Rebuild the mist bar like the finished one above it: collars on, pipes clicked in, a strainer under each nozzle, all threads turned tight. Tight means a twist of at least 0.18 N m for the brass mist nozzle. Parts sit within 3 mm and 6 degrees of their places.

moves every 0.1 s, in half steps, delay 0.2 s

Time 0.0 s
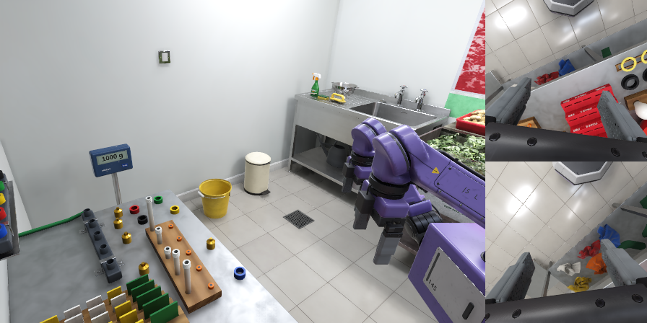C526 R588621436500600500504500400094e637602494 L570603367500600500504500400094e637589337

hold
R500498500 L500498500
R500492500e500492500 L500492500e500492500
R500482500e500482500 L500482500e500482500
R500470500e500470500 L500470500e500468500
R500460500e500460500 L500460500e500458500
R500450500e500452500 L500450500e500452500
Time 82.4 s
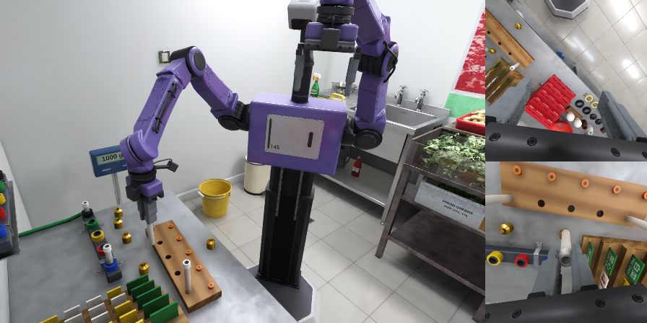C526 R434627414500600500581499441018e457531483 L541531405500600500596500472094e591517459

R381492568
R381492566
R381492566e451524545
R381492566
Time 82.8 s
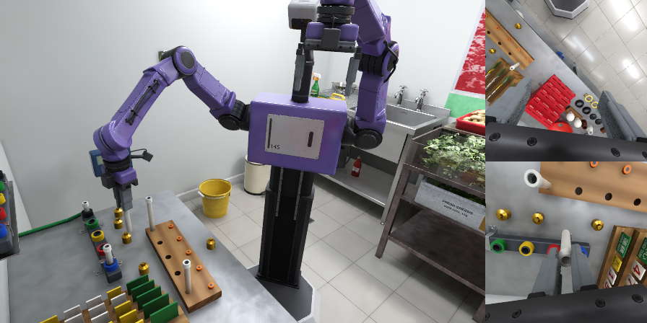C526 R414626426500600500581499441018e448532491 L542531405500600500596500472094e591517459

R379494568
R379498568
R385502566
R401516556
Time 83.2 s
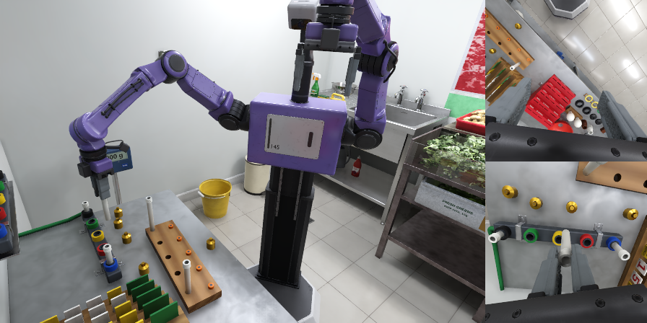C526 R393625437500600500581499441018e439536499 L541531405500600500596500472094e591517459

R423526544
R452524525
R478512510
hold
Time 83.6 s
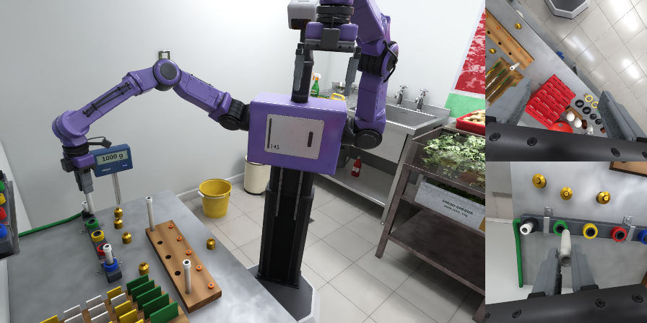C526 R376628447501600500581499441018e433543502 L541531405500600500596500472094e591517459

hold
hold
hold
hold
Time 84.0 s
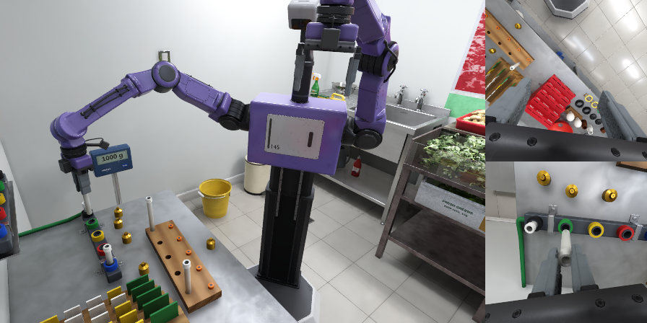C526 R374628447500600500581500441018e432545502 L542531405500600500596500472094e591517459

R500522500
R502542502500502500500
R502548502
R500536502
R500524500
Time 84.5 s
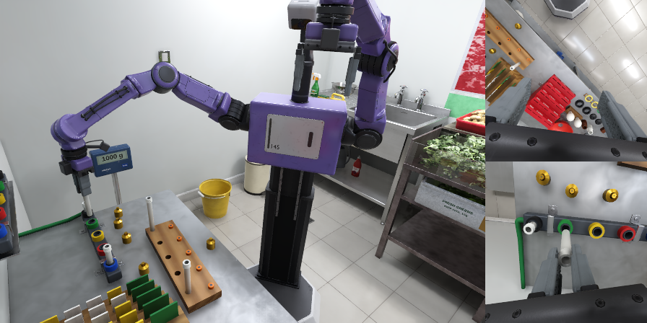C526 R374631447500600500581500441018e431546501 L542531405500600500596500472094e591517459

R500520500
R502520500
R500520500
R500514500
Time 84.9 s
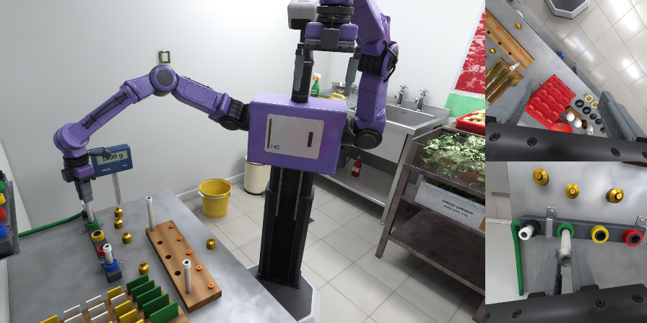C526 R374637448500600500580500441018e430548500 L541531405500600500596500472094e591517459

hold
hold
hold
hold
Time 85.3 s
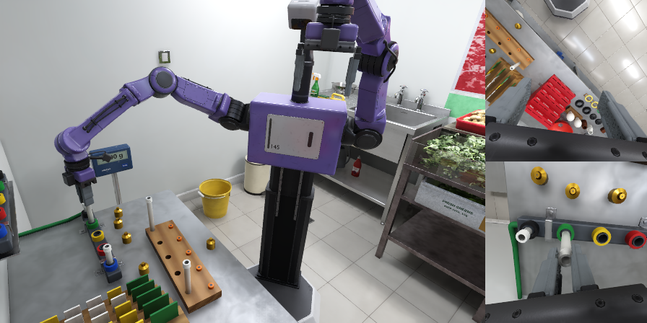C526 R374640448500600500580500441018e430549500 L541531405500600500596500472094e591517459

hold
R500510500
R500522500e492514502
R500530500
R500530500
R502534502
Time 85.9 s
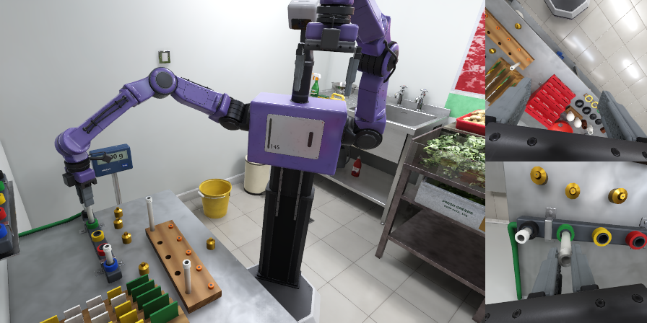C526 R374641448500600500581500441018e430550500 L542531405500600500596500472094e591517459

R500540502
R498542502
R498538500
R500528502
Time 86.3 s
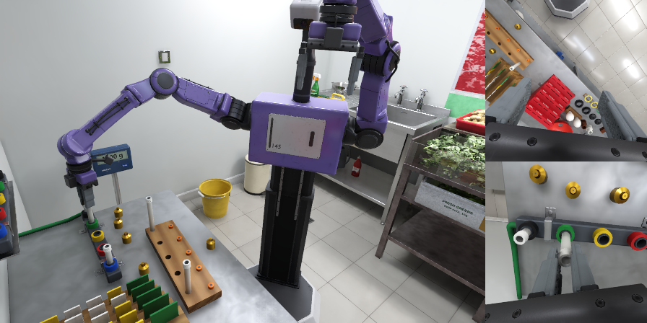C526 R375642448498600499581501441018e429551499 L543531405499600500596500472094e591517459

R498516502
R498506500
R500496500
hold
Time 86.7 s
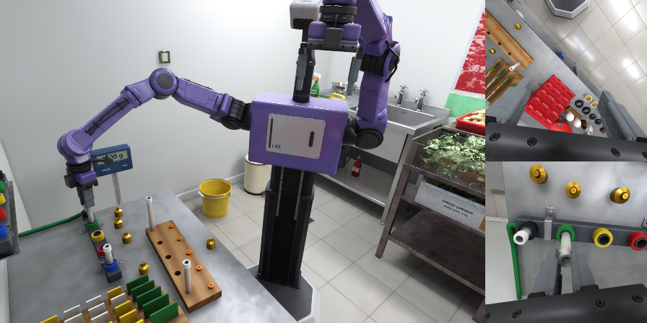C526 R375642448498600499581501441018e429551500 L543531405500600500596500472094e591517459

R502494500
hold
hold
hold
R502494500500500500524
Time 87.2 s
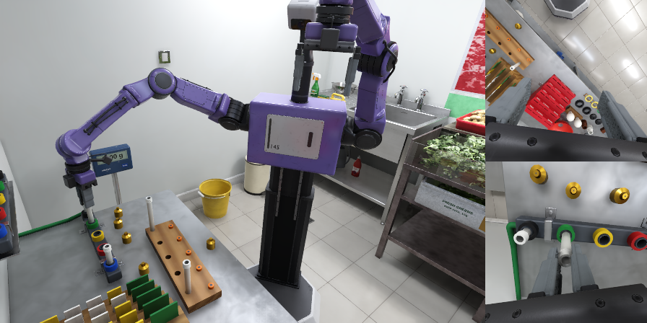C526 R374642448500600499581500441018e429551500 L541531405500600500596500472094e591517459

hold
hold
hold
R502486498
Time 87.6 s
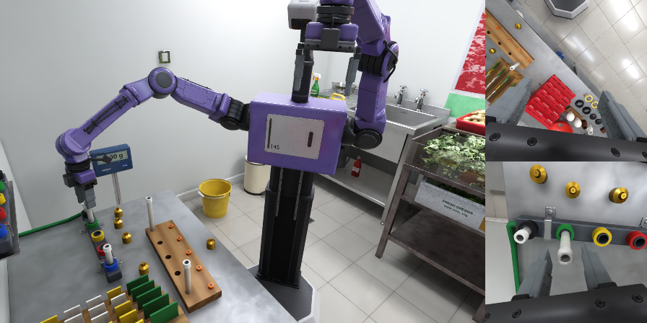C526 R374641447499600499581500441042e429550501 L542531405500600500596500472094e591517459

R508458494
R528436481
R557428465
R587444444
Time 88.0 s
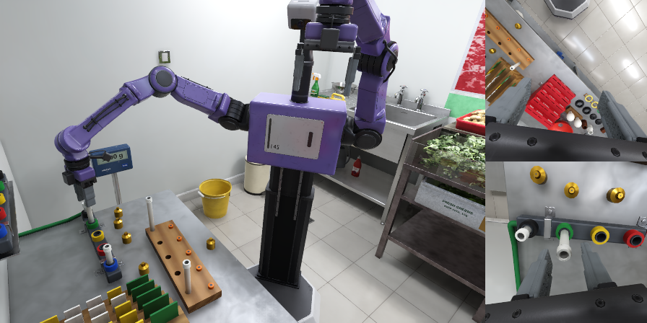C526 R375638447500600499581500441042e430549501 L541531405500600500596500472094e591517459

R603470432
R609492428502500498500e537468465
R611504426e537476461
R611508426e537482457
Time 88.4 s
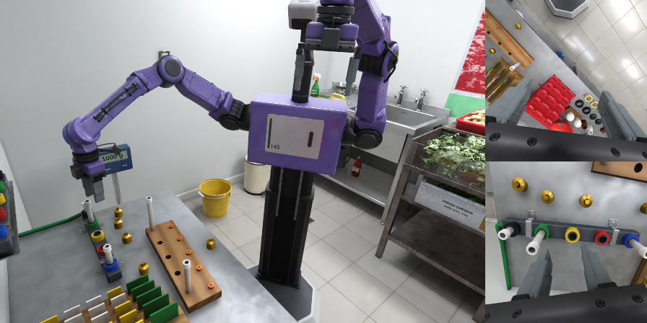C526 R389629438499600499581500441042e436540499 L542531405500600500596500472094e591517459

R613508426
R613506426
R613506426
R613508426
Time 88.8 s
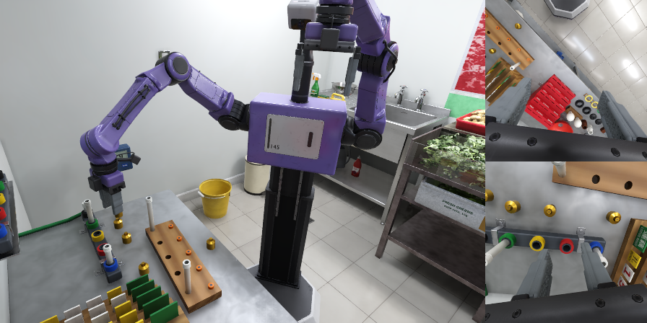C526 R408630425500600500581500441042e443536491 L541531405500600500596500472094e591517459

R611508426
R611508426
R611506426
R613506424
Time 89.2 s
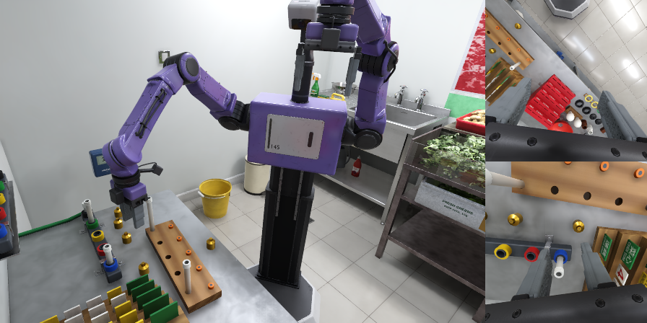C526 R428631412500600500581500441042e452535482 L542531405500600500596500472094e591517459

R613506426e551518449
R613508426e551522449
R611508426e553526451
R603506430e553528451
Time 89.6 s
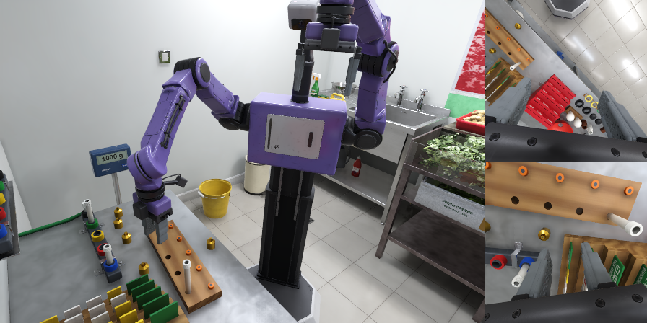C526 R447632399500600500581500441042e462537472 L542531405500600500596500472094e591517459

R591506440e549530459
R567504457e535522471
R538502477
hold
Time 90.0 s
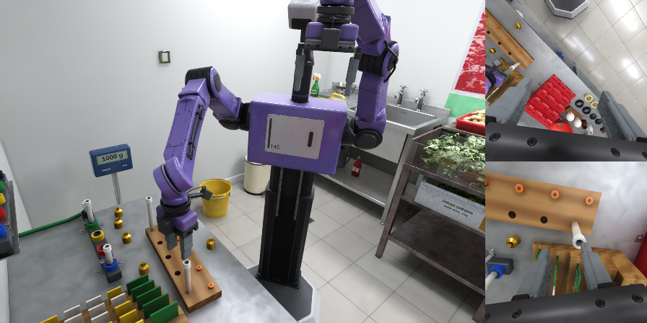C526 R465634388500600500581500441042e471542463 L542531405500600500596500472094e591517459

R500500498
R498500500
hold
R500512500
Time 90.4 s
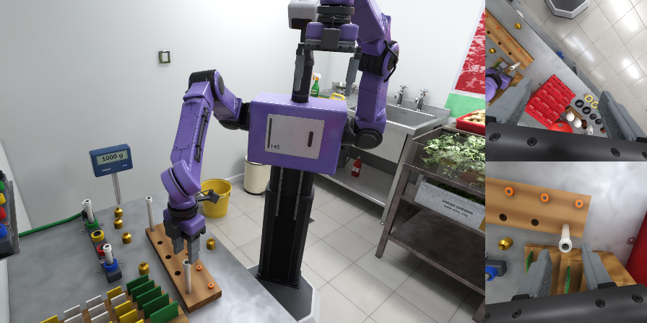C526 R468634386500600500581500441042e473543461 L541531405500600500596500472094e591517459

R500532500
R500548502
R500552502
R500540500
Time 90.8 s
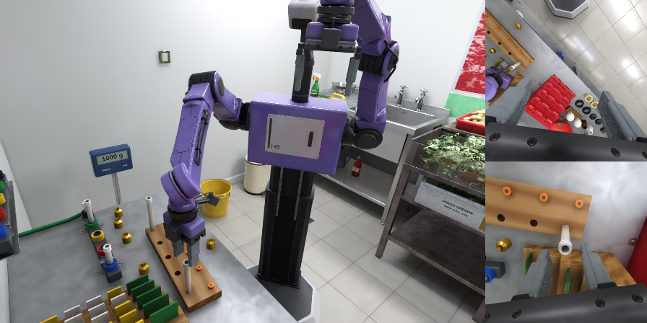C526 R468637385500600500581500441042e473544461 L542531405500600500596500472094e591517459

R500522500
R500508500
hold
hold
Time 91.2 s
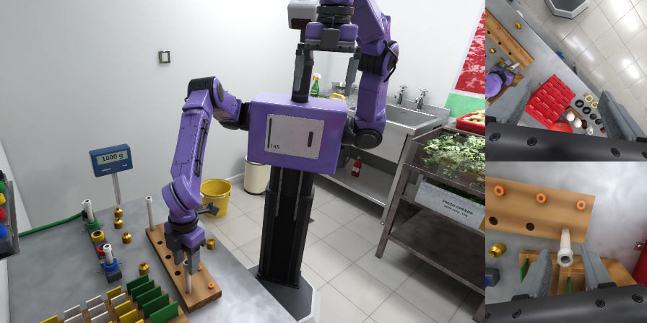C526 R468643385501600500581500441042e473548459 L541531404500600500596500472094e591517459

hold
R500500500500500502460
R500500500500500502460
R500500500500500500469
hold
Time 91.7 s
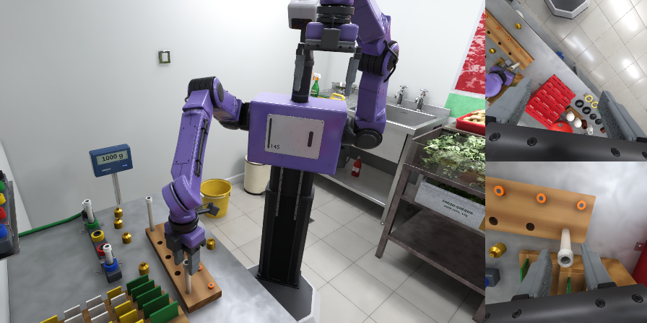C526 R468643386500600500581500441030e473548459 L542531405500600500596500472094e591517459

R500482500
R500452500
R496418504
R490392510
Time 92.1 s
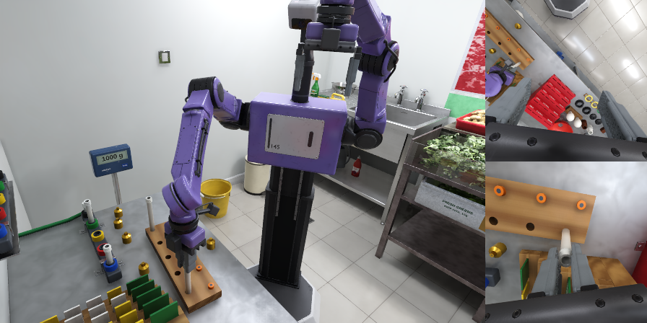C526 R468643386500600500581500441018e473547459 L542531405500600500596500472094e591517459

R471398529
R443426553
R417464576
R402486586
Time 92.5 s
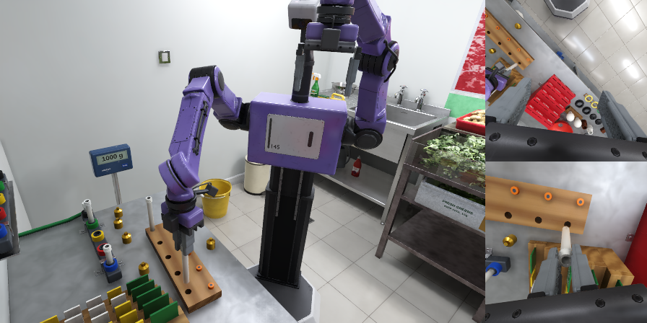C526 R466627387500600500581500441018e473539464 L542531405500600500596500472094e591517459

R394496584e439474563
R389498576
R385500566
R379500556
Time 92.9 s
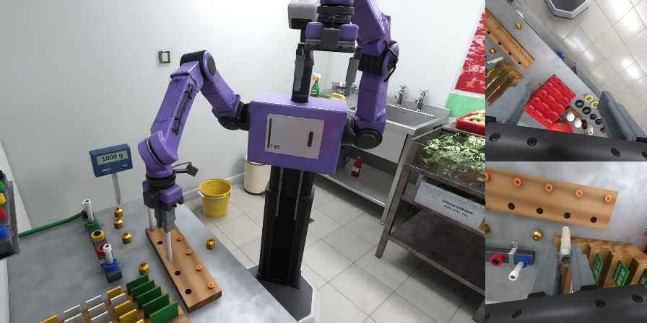C526 R450622400500600500581499441018e464532475 L541531405500600500596500472094e591517459

R375500547
R371500539
R369500533
R369500529
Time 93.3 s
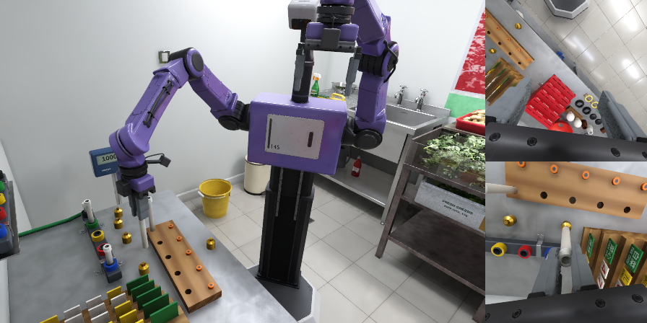C526 R430622411501600500581499441018e454532483 L542531405500600500596500472094e591517459

R376500522
R392500518
R420500512
hold
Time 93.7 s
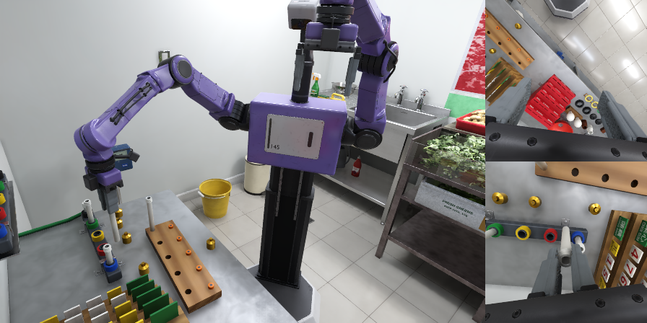C526 R407622416501600500581499441018e445539485 L541531405500600500596500472094e591517459

R484498500
R500498500
hold
hold
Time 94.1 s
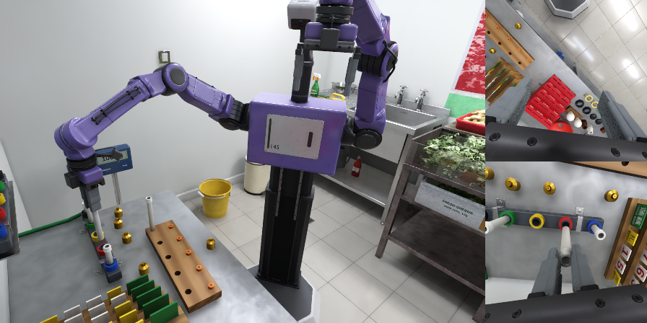C526 R397622417500600500581500441018e442543484 L541531405500600500596500472094e591517459

R502522502e492508502
R502542502
R502548502
R500536500
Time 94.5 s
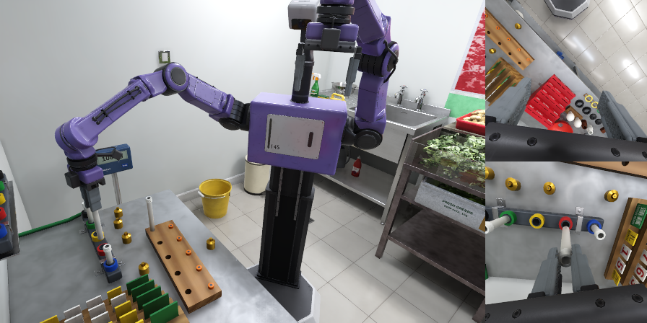C526 R397623417500600500581500441018e442543484 L542531405500600500596500472094e591517459

R500524500
R502518500
R502518500
R500520502
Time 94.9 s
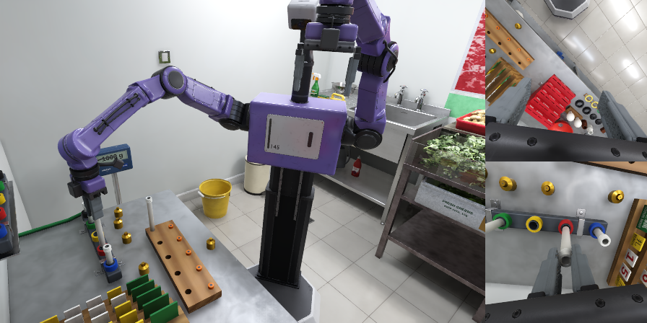C526 R397630418500600500581500441018e440546483 L541531405500600500596500472094e591517459

R500516502
hold
R500502500
hold
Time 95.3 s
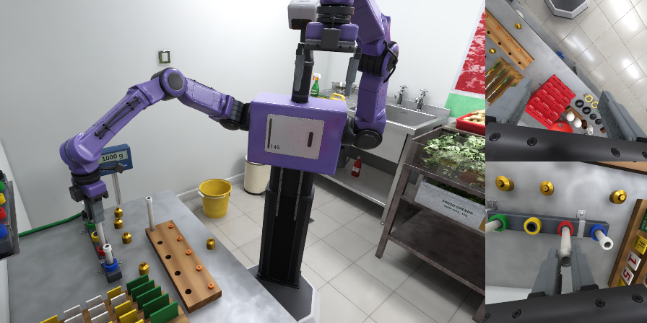C526 R397633418500600500581500441018e440547483 L542531405500600500596500472094e591517459

hold
R502510500
R500520500
R500528500
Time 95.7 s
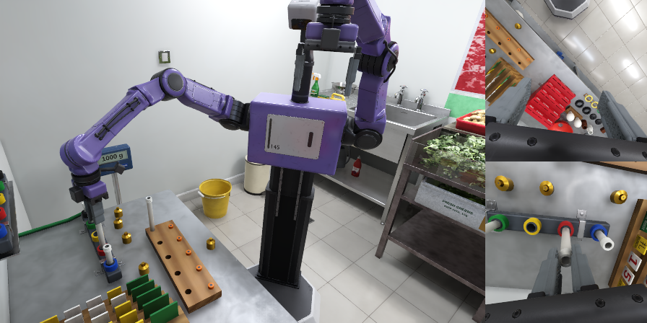C526 R397634418500600500581500441018e440547483 L542531405500600500596500472094e591517459

R500528500
R500532500
R500538500
R498540500
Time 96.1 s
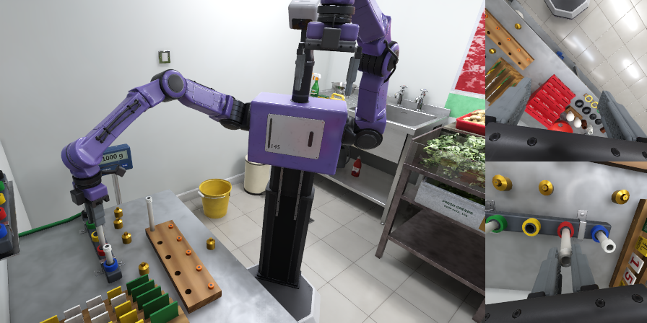C526 R397636418499600500581500441018e440548482 L542531405500600500596500472094e591517459

R498536500
R498526500
R498514500
R498504500
R498496500
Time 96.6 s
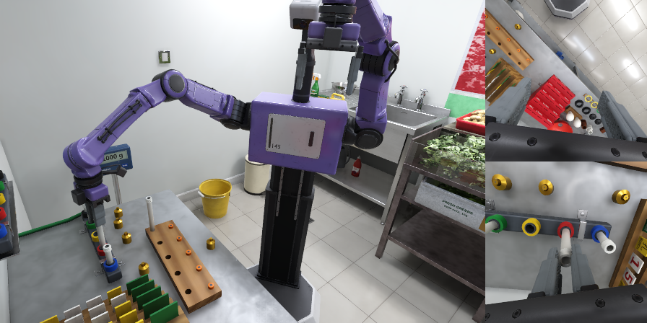C526 R397636418499600499581501441018e440549482 L543531406500600500596500472094e591517459

R502494500
R502494500
hold
hold
